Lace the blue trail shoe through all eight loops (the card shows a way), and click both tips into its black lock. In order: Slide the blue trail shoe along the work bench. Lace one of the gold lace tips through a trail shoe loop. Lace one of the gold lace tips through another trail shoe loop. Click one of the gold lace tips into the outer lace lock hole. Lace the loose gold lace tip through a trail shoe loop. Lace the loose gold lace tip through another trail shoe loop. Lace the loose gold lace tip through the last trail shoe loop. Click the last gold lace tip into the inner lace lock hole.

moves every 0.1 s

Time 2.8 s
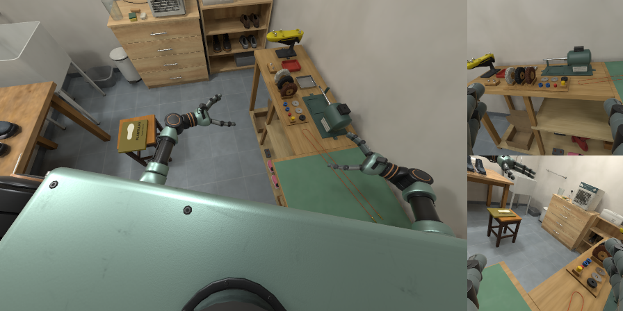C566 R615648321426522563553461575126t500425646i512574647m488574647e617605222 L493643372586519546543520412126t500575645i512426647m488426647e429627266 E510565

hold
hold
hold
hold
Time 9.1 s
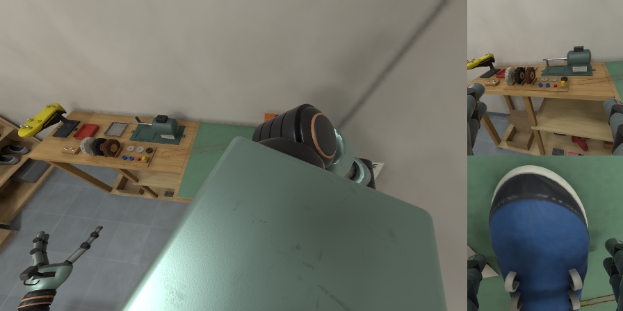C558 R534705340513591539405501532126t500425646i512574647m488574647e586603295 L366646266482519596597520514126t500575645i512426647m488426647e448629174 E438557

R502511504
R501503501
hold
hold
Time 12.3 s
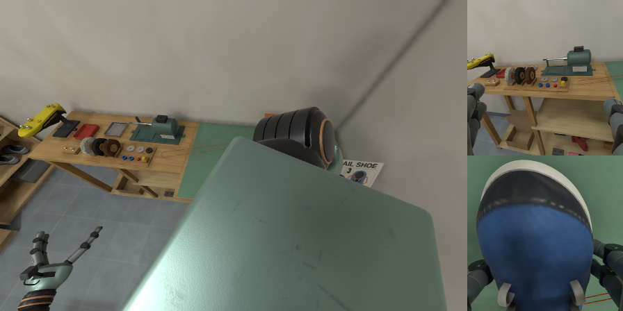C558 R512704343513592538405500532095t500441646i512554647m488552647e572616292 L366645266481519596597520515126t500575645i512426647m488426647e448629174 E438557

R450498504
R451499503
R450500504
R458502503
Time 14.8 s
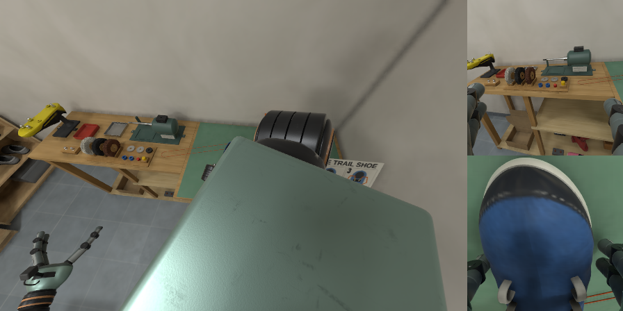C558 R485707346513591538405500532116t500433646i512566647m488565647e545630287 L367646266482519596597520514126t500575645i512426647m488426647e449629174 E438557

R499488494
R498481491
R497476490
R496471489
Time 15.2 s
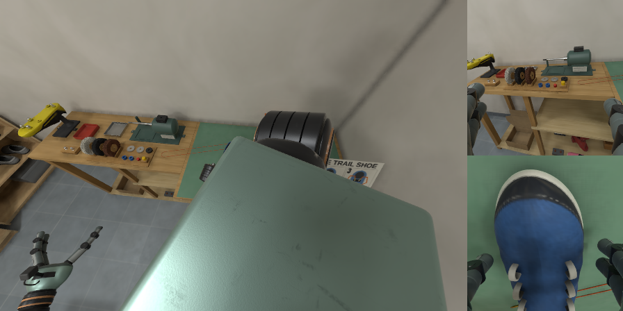C558 R484700343513591538405500532116t500433646i512566647m488565647e546629285 L367646266482519596597520515126t500575645i512426647m488426647e449629174 E438557

R496467488
R496461486
R496456485
R498464488
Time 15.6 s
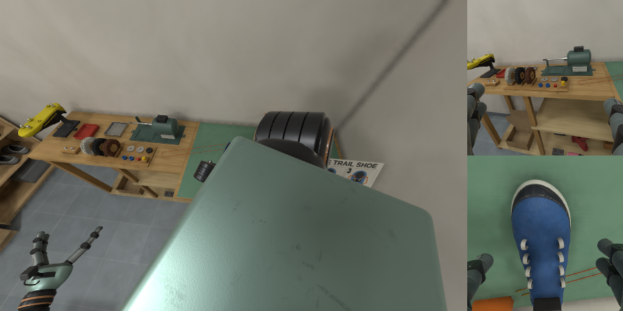C558 R482685338512591539405500531116t500433646i512566647m488565647e546629278 L367646266482519596597520514126t500575645i512426647m488426647e449629174 E438557

R500481494
hold
R501500500
hold
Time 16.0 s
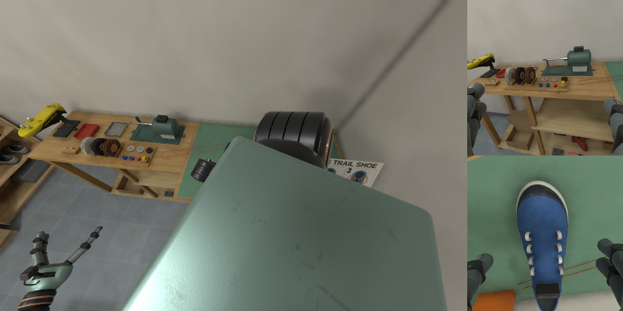C558 R482680336513591539405500532116t500433646i512566647m488565647e545629276 L367646266482519596597520515126t500575645i512426647m488426647e449629174 E438557

R504496507499497500500t500509500i500493500m500493500
R509489520498492501500t500513500i500489500m500489500
R514484531497487502500i500489500m500489500
R520485533495486501500t500507500i500489500m500489500
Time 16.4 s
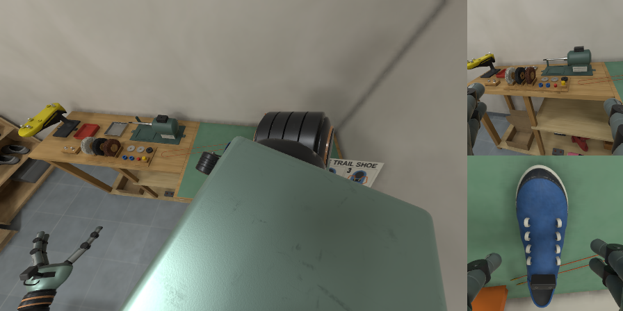C558 R485676343508592538402499522095t500444646i512556647m488556647e554627291 L367646266482519596597520515126t500575645i512426647m488426647e449629175 E438557

R529490528494487497500t500504500i500489500m500489500
R536493524494487493500t500504500i500489500m500489500
R537500519494487494500t500506500i500489500m500489500
R535507515494488498500t500508500i500489500m500489500
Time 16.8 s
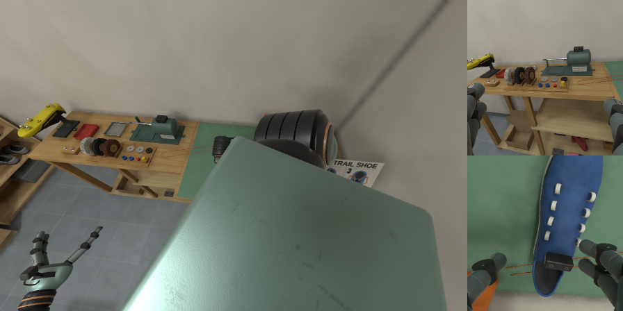C558 R498674353507595531400507503078t500449646i512544647m488544647e571608320 L367645266482519596597520514126t500575645i512426647m488426647e448629174 E438557

R534513512492489502500t500509500i500489500m500488500
R532517504488492505500t500509500i500488500m500488500
R529519494483497507500t500508500i500488500m500488500
R523517491483504506500t500511500i500487500m500487500
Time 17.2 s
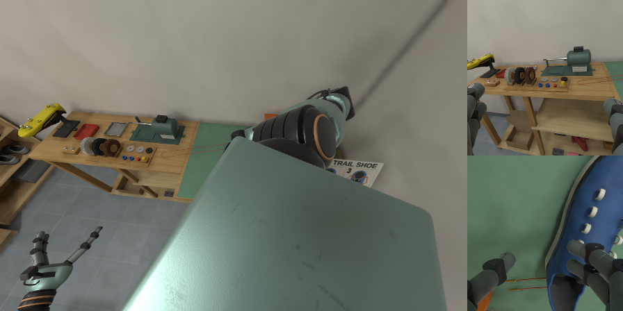C558 R510681354499599516400500491054t500459646i512531647m488530647e575577344 L366645266482519596597521514126t500575645i512426647m488426647e448629174 E438557

R519513494486509502500t500512500i500487500m500487500
R514509498489508499500t500512500i500488500m500488500
R512507501491504499500t500513500i500494500m500494500
R510505506492498500500t500513499i500495499m500496499
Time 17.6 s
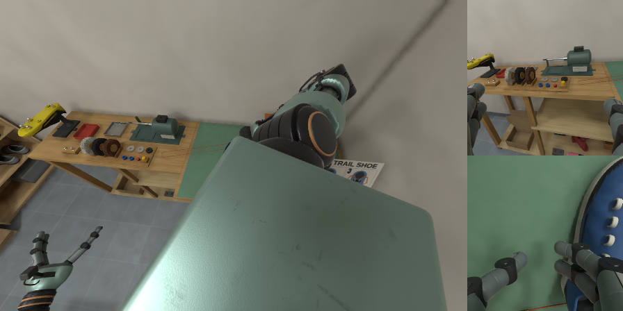C558 R517686353498600500400498501027t500473646i512517647m488517647e572569349 L367645266482519596597520514126t500575645i512426647m488426647e449629174 E438557

R508504510494493500500t500502499i500497499m500497499
R505502516496487501500t500506498i500493498m500493498
R504502521497483502500t500504500i500499500m500499500
R504501528500480503500t500508499i500496499m500496499
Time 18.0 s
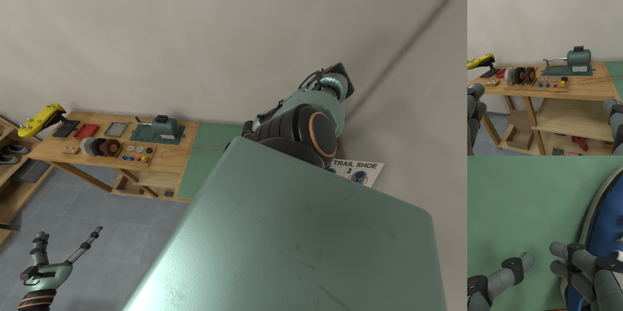C558 R519688359498600492401497485014t500481644i512513646m488512646e571569350 L367646266482519596597520514126t500575645i512426647m488426647e448629174 E438557

R505500533502478503500t500499501i500502501m500503501
R507498541505476502500t500501501
R510497548507476501500i500503501
R513495557509476500500
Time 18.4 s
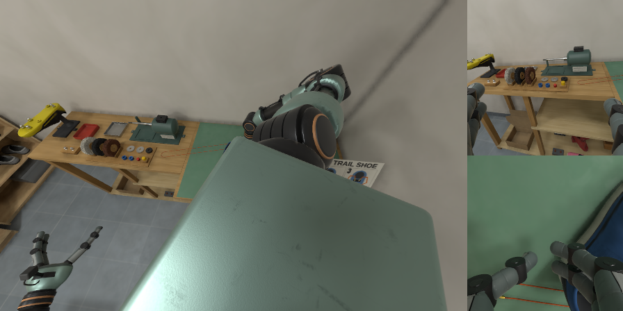C558 R522688376497600497411496455014t500483646i512514647m488514647e570570350 L367645266482519596597520514126t500575645i512426647m488426647e448629174 E438557

R517494565511477498500
R521498566511482497500
R522505561508487497500
R513518539501490497500
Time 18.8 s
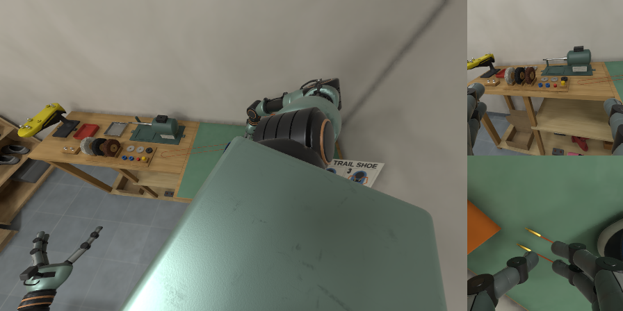C558 R530688403499600509426505433014t500484646i512515647m488515647e568580347 L367645266482519596597520514126t500575645i512426647m488426647e448629174 E438557

R501530514495490498500
R492533497492491499500
R493519494495495499500
R496506496
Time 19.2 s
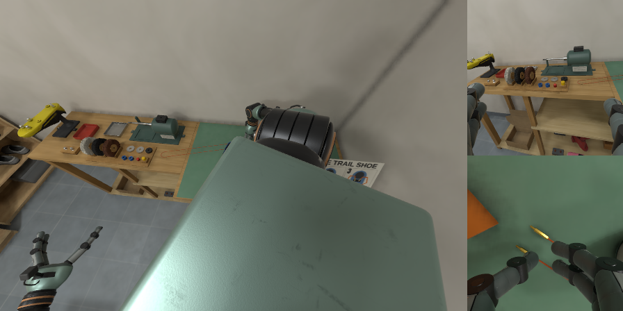C558 R529699405500600499433499425014t500484646i512515647m488515647e556599343 L367646266481519596597520515126t500575645i512426647m488426647e449629173 E438557

hold
R501499498
hold
hold
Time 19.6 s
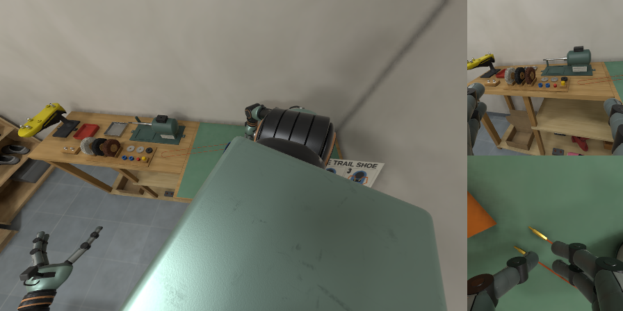C558 R529699405500600500434500425014t500484646i512515647m488515647e556599343 L367645266481519596597521514126t500575645i512426647m488426647e448629174 E438557

R501511500500503500500
R502528500500507501500
R502532498500507501500
R500521498
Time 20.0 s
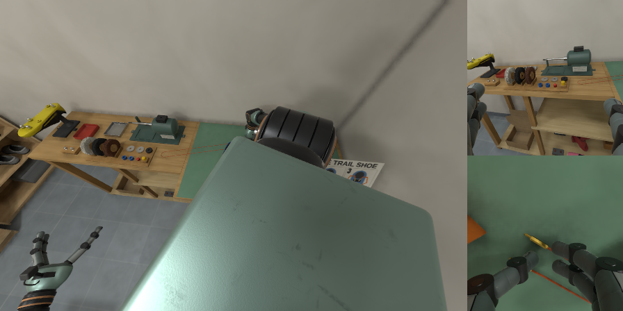C558 R529708405499600499429499430014t500484646i512515647m488515647e548605342 L367646266481519596597520515126t500575645i512426647m488426647e448629174 E438557

R500509499
hold
Rt500499500
R501500498
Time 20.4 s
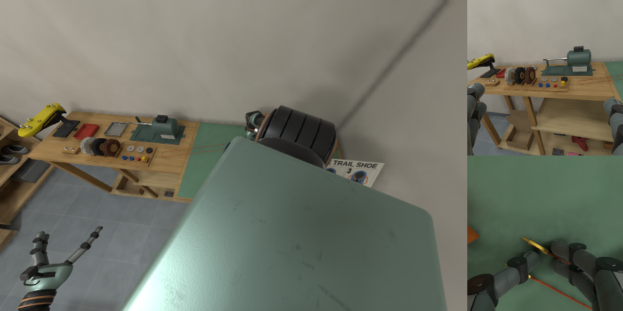C558 R529710406500600500428500430013t500485645i512515647m488515647e545606342 L367645266482519596597520515126t500575645i512426647m488426647e449629174 E438557

Rt500501500i500498500m500498500
Rt500504500i500495500m500495500
hold
Rt500505500i500495500m500495500
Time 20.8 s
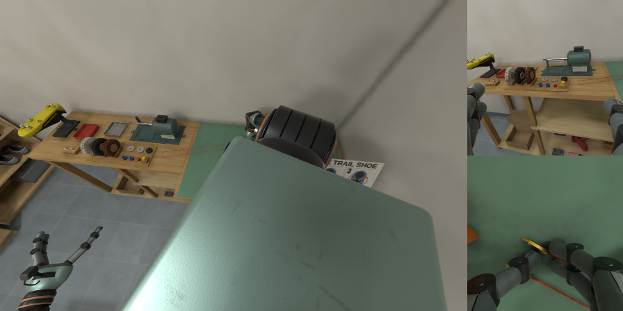C558 R529710406500600500428500430007t500487645i512512647m488512647e545606342 L367646266482519596597520514126t500575645i512426647m488426647e449629174 E438557

Rt500505500i500495500m500495500
Ri500495500m500495500
Rt500505500i500495500m500495500
Rt500502499i500498499m500498499
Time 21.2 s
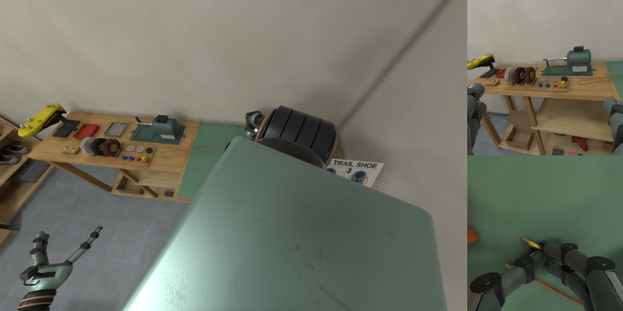C558 R529710406500600500428500430000t500492645i512506647m488506647e545606342 L367645266482519596597520514126t500575645i512426647m488426647e449629174 E438557

Rt500510496i500492497m500492497
Rt500517491i500487493m500487493
Rt500519490i500485493m500485493
Rm500486493
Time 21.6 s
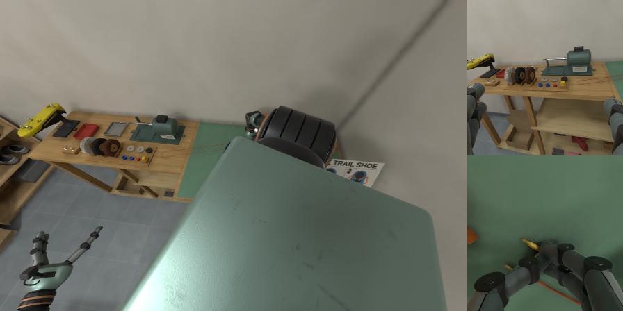C558 R529710405500600500428500430000t500497643i512503645m488502645e545606342 L367645266482519596597520514126t500575645i512426647m488426647e449629174 E438557

hold
Ri500486493
hold
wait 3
R500498498
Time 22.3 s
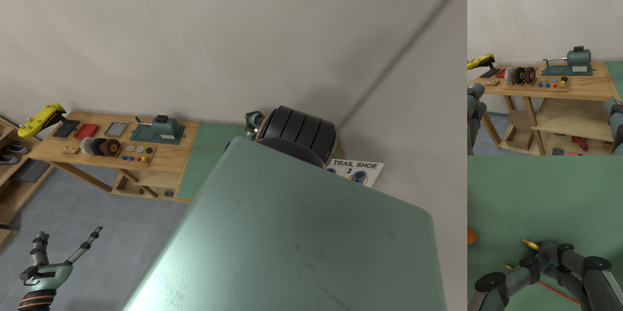C558 R529710405500600500428500430000t500498643i512503646m488502645e545606342 L367645266482519596597520514126t500575645i512426647m488426647e449629174 E438557

hold
hold
R501485500
R501473500
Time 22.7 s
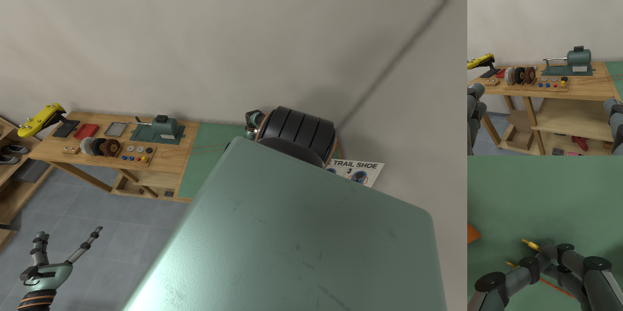C558 R529707405500600500428500430000t500498643i512503646m488502645e547606341 L367646266482519596597520514126t500575645i512426647m488426647e449629173 E438557

R502477499
hold
R500498498
hold
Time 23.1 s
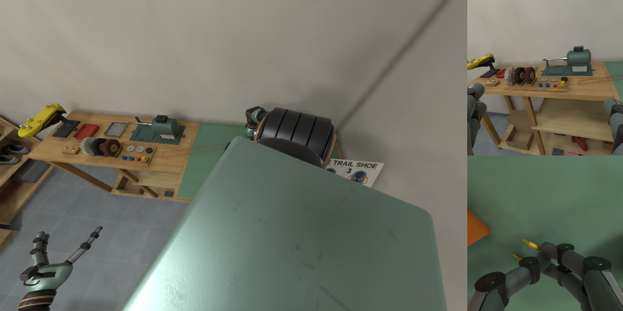C558 R529703405500600500428500430000t500498643i512503646m488502645e553602342 L367645266482519596597520514126t500575645i512426647m488426647e448629174 E438557

hold
hold
R495477502497497498500
R489456505495494496500
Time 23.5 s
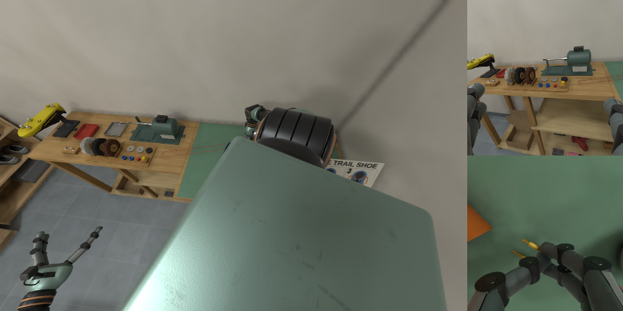C558 R528698406501600498430499429000t500498643i512503646m488502645e553601343 L367645266482519596597520514126t500575645i512426647m488426647e448629174 E438557

R480450506496492497500
R472460501498492499500
R459471499502492503500
R449477499506493506500
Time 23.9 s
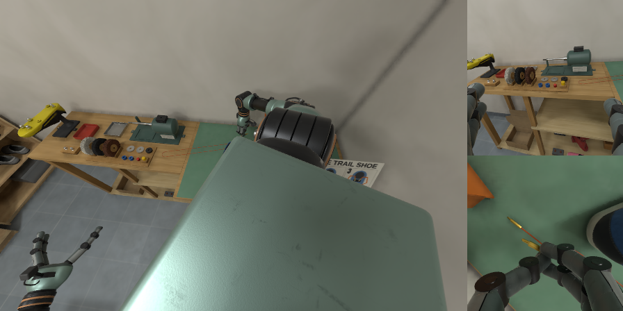C558 R515683407501600498439499421000t500498643i512503646m488502645e555595347 L367646266482519596597520514126t500575645i512426647m488426647e449629173 E438557

R443481500509494508500
R441482499512494509500
R442486493512494510500
R445492484511495511500
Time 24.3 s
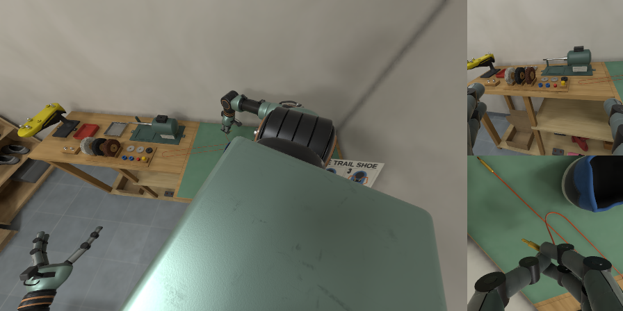C558 R491677407489599513445504417000t500498643i512503646m488502645e553598346 L367645266481519596597520515126t500575645i512426647m488426647e449629173 E438557

R448499472509496512500
R450504462507497512500
R458507455504498511500
R464508451502500510500
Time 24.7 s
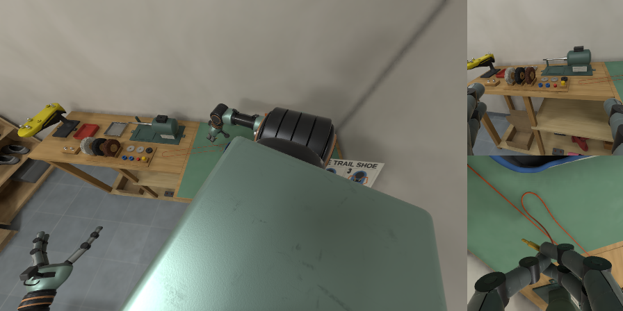C558 R471679392473594520448503415000t500498643i512503646m488502645e552606339 L367645266481519596597520515126t500575645i512426647m488426647e449629174 E438557

R471509449499501509500
R477508449498503508500
R483508449496504507500
R486508449495505506500
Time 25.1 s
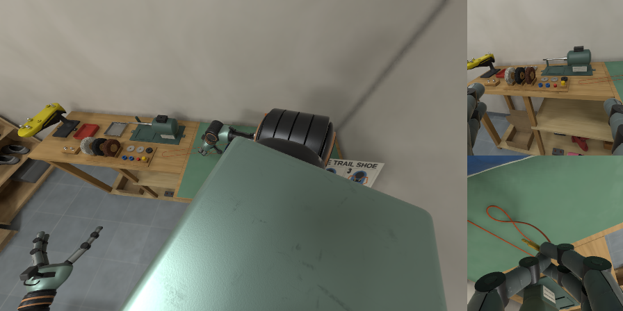C558 R461683371464591519444495418000t500498643i512503646m488502645e552615327 L367646266482519596597520514126t500575645i512426647m488426647e449629174 E438557

R489508449494506506500
R491508449493507506500
R495510447491508505500
R498510450491509504500
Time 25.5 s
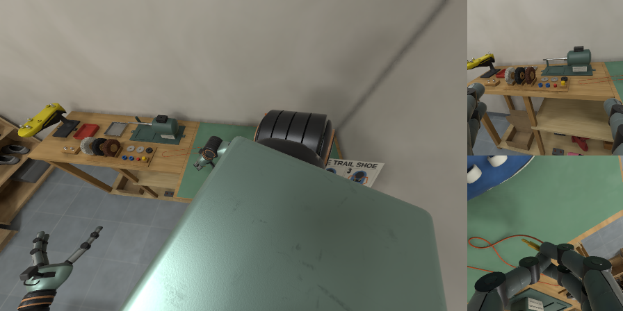C558 R457687350459590513436482425000t500498643i512503646m488502645e553622312 L367646266482519596597520515126t500575645i512426647m488426647e449629174 E438557

R501507467494506502500
hold
hold
R500499501
